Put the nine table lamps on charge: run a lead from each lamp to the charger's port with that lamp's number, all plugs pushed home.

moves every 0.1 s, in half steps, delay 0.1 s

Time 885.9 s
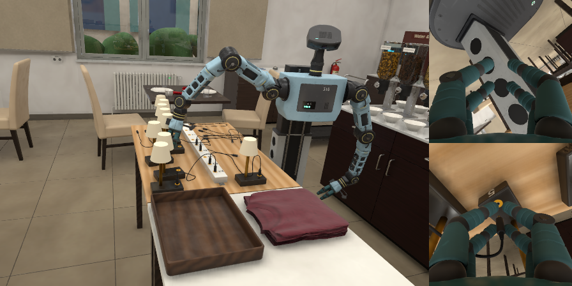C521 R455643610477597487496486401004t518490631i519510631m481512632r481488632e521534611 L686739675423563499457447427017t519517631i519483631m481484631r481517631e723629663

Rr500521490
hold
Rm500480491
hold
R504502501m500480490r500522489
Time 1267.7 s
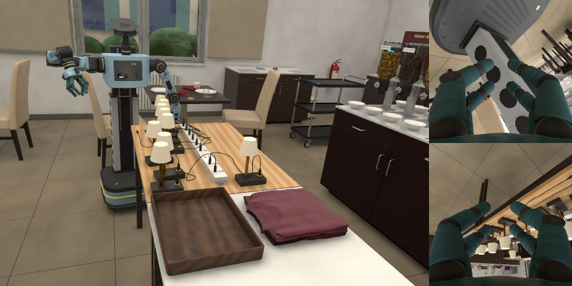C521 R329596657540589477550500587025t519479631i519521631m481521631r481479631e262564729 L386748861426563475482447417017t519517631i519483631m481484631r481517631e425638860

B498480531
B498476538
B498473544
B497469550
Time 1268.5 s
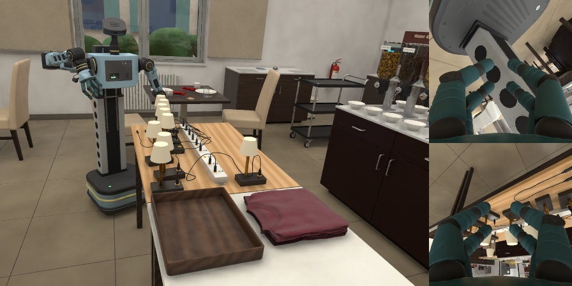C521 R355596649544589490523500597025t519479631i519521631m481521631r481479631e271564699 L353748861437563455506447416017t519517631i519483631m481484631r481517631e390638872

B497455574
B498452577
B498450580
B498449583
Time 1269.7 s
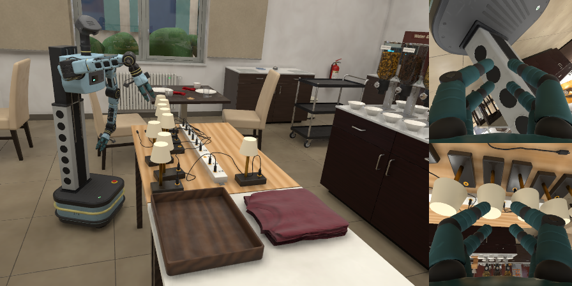C521 R424596665540589522452500587025t519479631i519521631m481521631r481479631e328564646 L280748821483563424561447442017t519517631i519483631m481484631r481517631e300638854

B497452577
B498454574
B498457570
B498460566
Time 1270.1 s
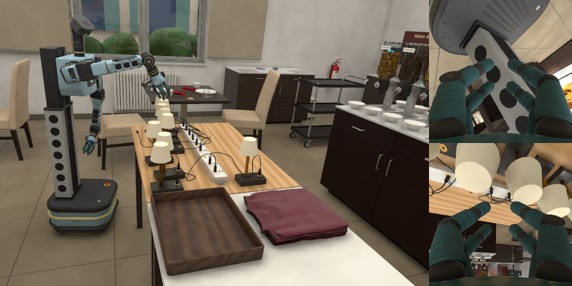C521 R440596679534589531433500575025t519479631i519521631m481521631r481479631e351564639 L265748799500563423573447457017t519517631i519483631m481484631r481517631e278638836

B497462561
B497465556
B498469550
B498473545
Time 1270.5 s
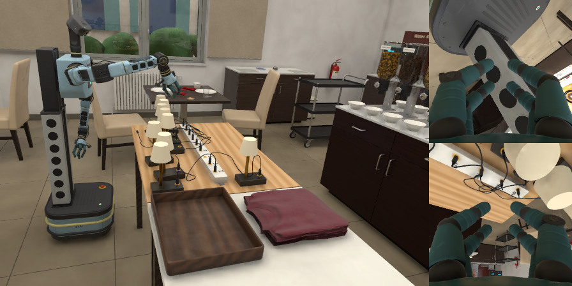C521 R450596693528589536422500562025t519479631i519521631m481521631r481479631e369564638 L258748781514563424579447470017t519517631i519483631m481484631r481517631e264638820

B498476539
B498480532
B499485525
B499489518
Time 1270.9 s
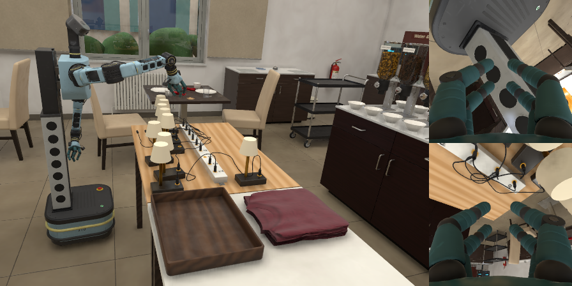C521 R456596701524589539416500554025t519479631i519521631m481521631r481479631e380564639 L255748770521563426582447478017t519517631i519483631m481484631r481517631e257638809

B499493511
B500496505
B502492500
B506480498
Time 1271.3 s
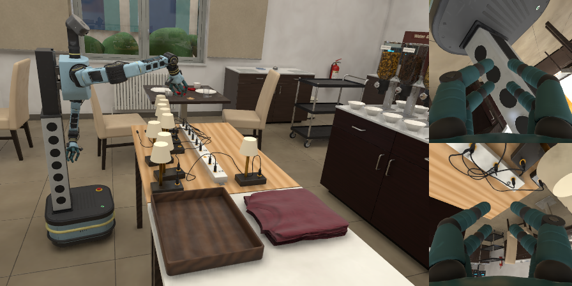C521 R457595703524589539415500552025t519479631i519521631m481521631r481479631e383564638 L255748767523563426582447480017t519517631i519483631m481484631r481517631e257638806

B510466497
R506504489502500500500 B514454496
B516447495
B517444495
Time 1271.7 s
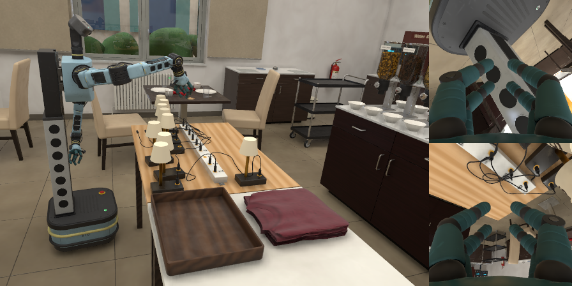C521 R469596686524589539415500553025t519479631i519521631m481521631r481479631e394564623 L268748753522563426582447479017t519517631i519483631m481484631r481517631e270638792

R498498502 B516445495
B515450495
B512460496
B508473497
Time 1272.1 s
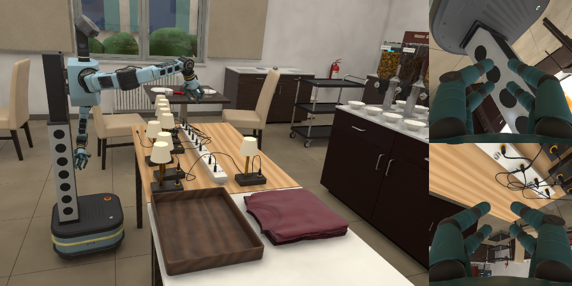C521 R483596668525589539416500554025t519479631i519521631m481521631r481479631e405564608 L282747737521563426582447477017t519517631i519483631m481484631r481517631e283638778

B504487499
hold
hold
hold
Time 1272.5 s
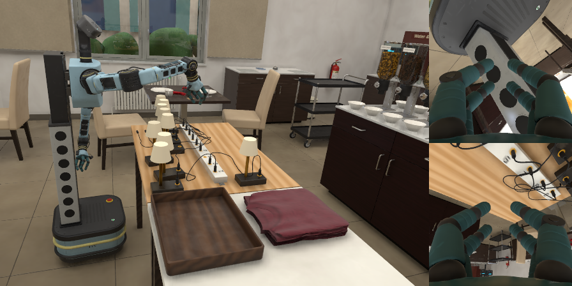C521 R485595665525589538416500555025t519479631i519521631m481521631r481479631e409564602 L285748734521563425581447477017t519517631i519483631m481484631r481517631e288638772

hold
hold
hold
hold
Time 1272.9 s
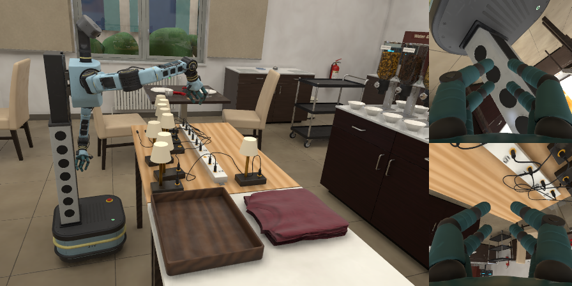C521 R486596664525589539416500555025t519479631i519521631m481521631r481479631e409564602 L286748734520563425582447477017t519517631i519483631m481484631r481517631e288638773

R484496500498508502500
R470494498494518503500
R455494502489530507500
R444494509487536510500
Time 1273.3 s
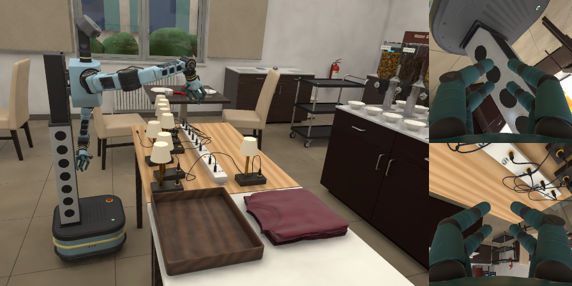C521 R483596664526590536419500559025t519479631i519521631m481521631r481479631e409564601 L285748734521563425582447477017t519517631i519483631m481484631r481517631e288638773

R437498520484540516500
R434498528482542518500
R431500535481542520500
R430500539483542522500
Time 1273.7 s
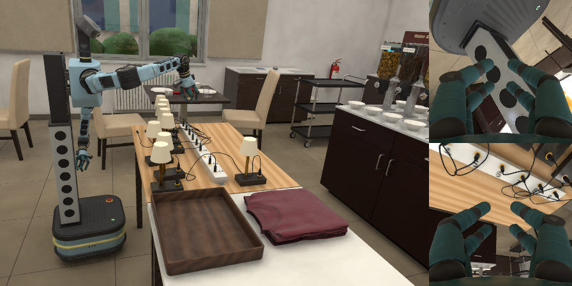C521 R473595667525595520436500577025t519479631i519521631m481521631r481479631e408561601 L285748734521563425582447477017t519517631i519483631m481484631r481517631e288638773

R428500543485542524500e515470542
R428500545485544524500
R427500547487544524500
R427500549489544525500
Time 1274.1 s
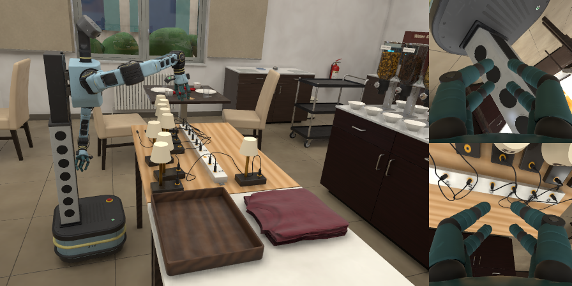C521 R461596674516598508456500590025t519479631i519521631m481521631r481479631e411557608 L285748734521563425582447477017t519517631i519483631m481484631r481517631e288638773

R425500551491544525500
R425500553492544527500
R425500553492544527500
R425500553494544528500e510484546
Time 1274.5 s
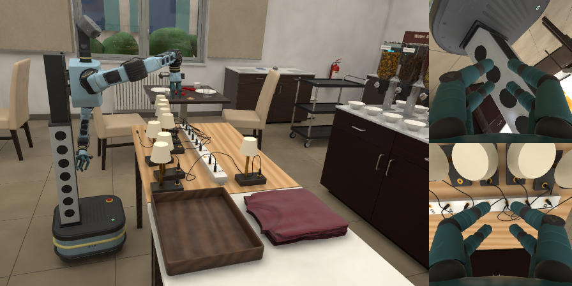C521 R451596681505600501476500597025t519479631i519521631m481521631r481479631e412555613 L285748734521563425582447477017t519517631i519483631m481484631r481517631e288638773

R425500553497544526500
R425500553499544526500
R425500551501544526500
R427500551503544527500
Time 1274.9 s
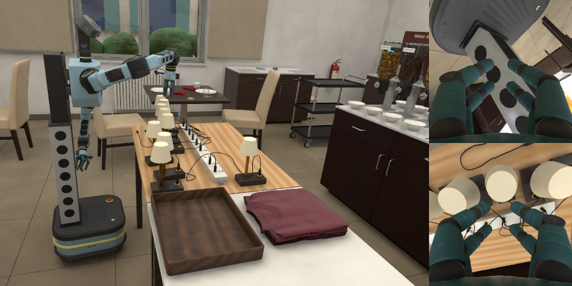C521 R439596690491600499501501600025t519479631i519521631m481521631r481479631e414552620 L285748734521563425582447477017t519517631i519483631m481484631r481517631e288638772

R427500549505544527500
R427500549507544527500e502500512
R429502547509544527500e501500506
R430502545509544525500
